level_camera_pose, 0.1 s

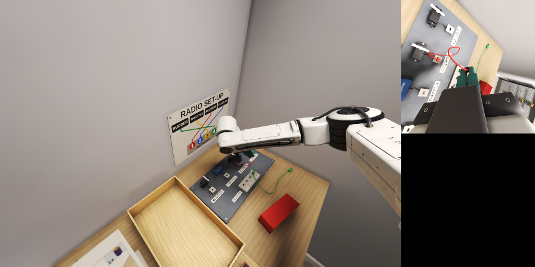R 235 511 500, 61 78 15, 79 -60 -10, 7. Base. Head -45 38. Camera 654, 0 61 79, 100 0 0
R559628375561578515579440490007 B500500500 E500500

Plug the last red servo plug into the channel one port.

R550629368553582521583455467000 E501500
